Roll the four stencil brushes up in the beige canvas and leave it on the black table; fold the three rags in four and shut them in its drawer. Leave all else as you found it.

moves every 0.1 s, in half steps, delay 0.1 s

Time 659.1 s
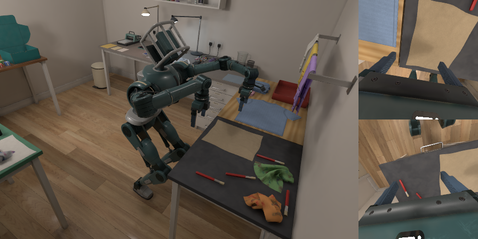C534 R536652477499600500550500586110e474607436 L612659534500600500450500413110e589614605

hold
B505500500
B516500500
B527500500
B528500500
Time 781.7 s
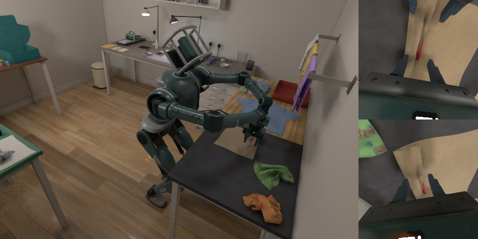C534 R618693486509598516414500551050e548622443 L632692509491598484414500550050e622635591

Re501446526
R491494506500500500480e498448523 L491494509501500498480
R467482518496500502500e489450515 L476484530505500496500
R448480531492498504500 L462478546508500496500
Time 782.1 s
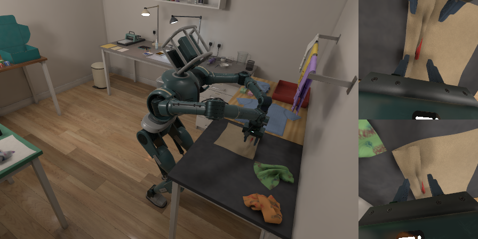C534 R614690489508599514414500550033e547611447 L629690513492599486414501550032e622633593

R442490537491500506500 L451490554508500496500
R440502538491500506500e494460523 L451502554508500496500
R442510540491500506500e496462529 L451510554511500495500
R442512540491500506500 L450512553511500495500
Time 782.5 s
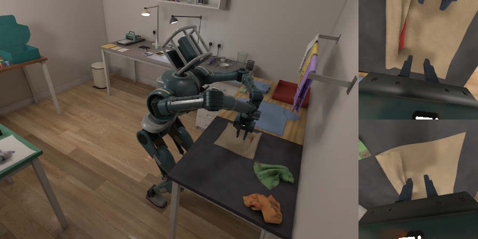C534 R601691497504600507414500551030e545602452 L618690524496600493413500550030e621632602

R442514540493500507500 L449514550508500496500
R444518541493500507500 L449518550508500496500
R445524539491500506500 L449524547511500495500
R451532534492500504500e508476550 L453530538510500497500
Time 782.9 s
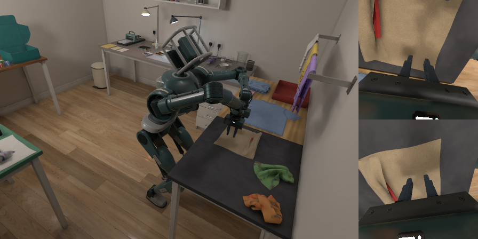C534 R588695506500600500414500551030e546597459 L607695535500600499413500550030e619633608

R464540523e507474559 L464540526
R474542516e509482553 L476542517
R484536508e509492539 L485536511
R492524504e505498523 L491524506
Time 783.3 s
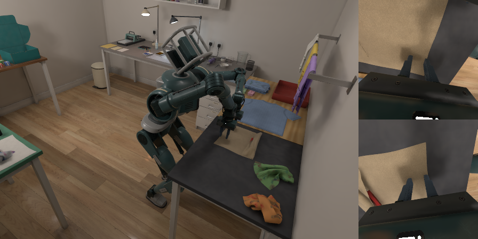C534 R583703509500600500414500551030e548593470 L602703538500600500414500550030e619636610

hold
hold
hold
hold
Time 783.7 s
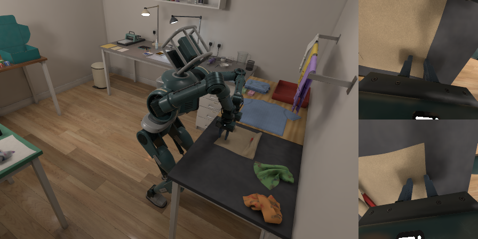C534 R583704509500600500414500551030e548593471 L601704538500600500414500550030e619637610

R500502500 L501502498
R500504500 L502504497
R500506500 L502506497
R500506500 L501506498
R500506500 L500506500
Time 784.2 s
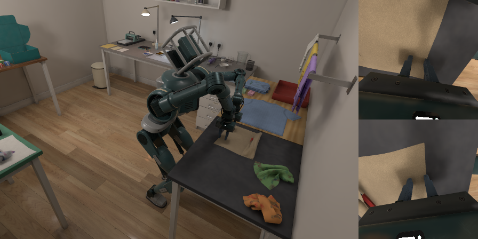C534 R583705509500600500414500551030e549594471 L602704538500600500413500550030e619637610

R500508500
hold
R500506500
R500506500500500500496 L500506500500500500496
L503506500
R501506498500500500497
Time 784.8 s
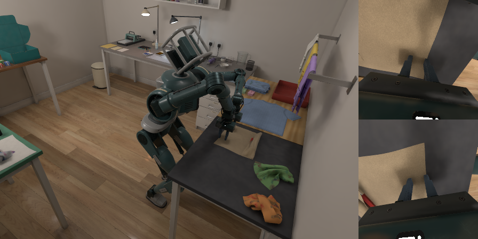C534 R583705509500600500414500551026e549594471 L602704538500600500414500550026e619637610

R501506498500500500490 L503504500
R503504500498500499497 L503504500500500500496
R504506498498500499505 L504506498
R505506496 L504506498500500500495
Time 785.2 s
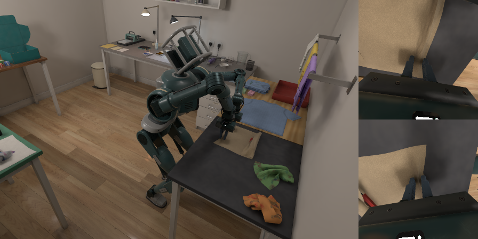C534 R583705509500600500414500551016e549594471 L602704537500600500414500550022e619637609

R505506496 L504504498
R505506496500500500493 L504504498500500500496
R505506496 L507506497
R505504496500500500490 L507506497500500500496
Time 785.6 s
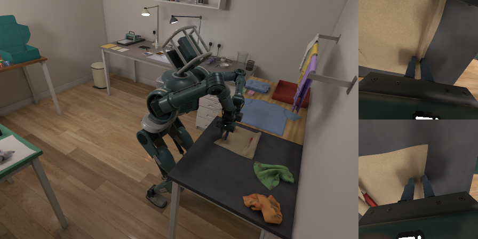C534 R584705508500600500414500551017e549594471 L603704537500600500414500550013e619637609

R504506495500500500496 L505506496
R505506496500500500496 L505506496500500500497
R506506495
R505506496498500499495 L504506498
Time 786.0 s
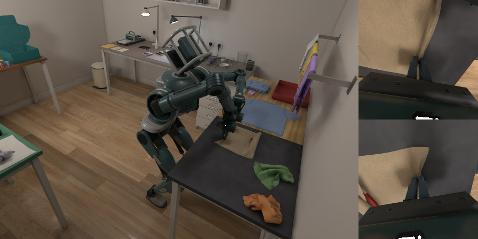C534 R585705508500600500414500551006e549595470 L604704536500600500414500550007e619637609

R504506495 L507506497
R504506495
hold
hold
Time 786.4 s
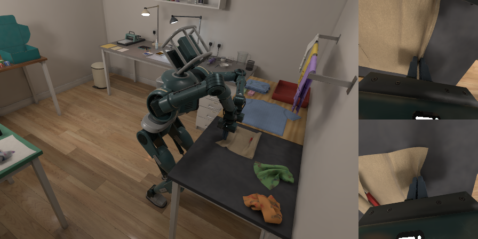C534 R586705507500600500414500551002e549595470 L605704536500600500414500550007e619637609

hold
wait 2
R505492496503500500500 L502490497496500502500
R512476494507500497500 L505474494493502503500
R516458492510500493500 L508456489489502502500
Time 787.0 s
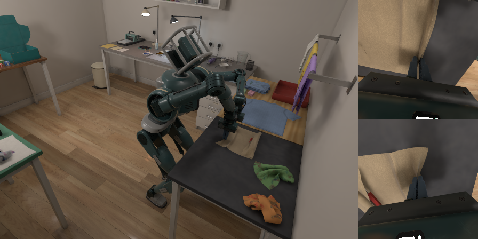C534 R587701506502600503414500551002e548594468 L605700535498600497414500551007e619637610

R520446490510498490500 L514446488486500502500
R524444488508498489500 L522446486484500501500
R526448484507500487500 L526450484486500499500
R530452482505500489500 L530452482487500501500
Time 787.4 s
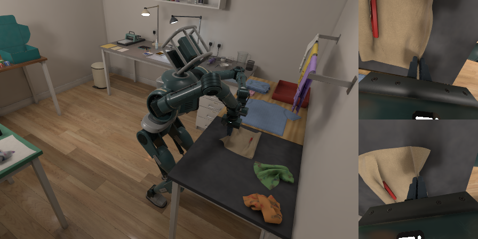C534 R592691504510599509414504550002e541590460 L610690532498599487414505551007e617634614

R534454480504500491500 L534454480490500500500
R538458478504500491500 L538460478491502499500
R542462476504500491500 L540462475491502499500e501482491
R543468474501500491500 L544466473492500497500
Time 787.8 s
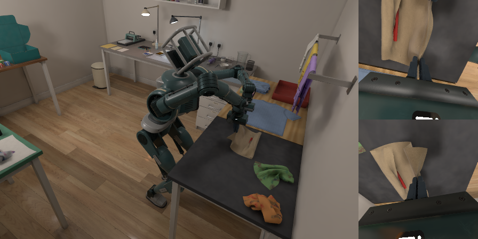C534 R600681499517598512414508550002e538589455 L618681528498598479414509551007e617631614

R547474472500500493500 L545472471492500497500
R550478472499500494500 L548478471495500496500
R550480472498500496500 L551482470496500495500
R548486471496500495500 L549486469496500495500
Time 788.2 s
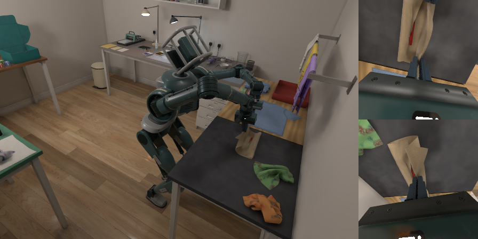C534 R612676492521597511414513550002e539592453 L630675520501597475415514550007e619629609

R551492470496500495500 L551492470496500495500
R554500470496500495500 L552500469496500495500
R554506470497500493500 L552506469496500495500
R551514470497500493500 L549512469497500493500e507502466
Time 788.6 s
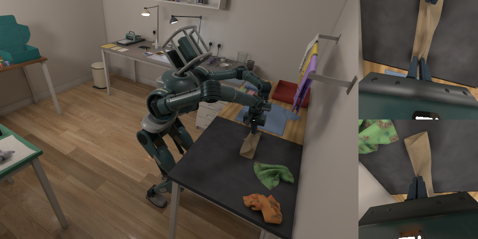C534 R622676486524597509415517550002e543597454 L640675515504596473415517550007e620630602

R548520471496500495500 L549518469497500493500e506502467
R547526472496500495500 L548526471496500495500e506510467
R544530473497500493500 L545532476496500495500e505516472
R536534477496500495500 L535534478e502512480
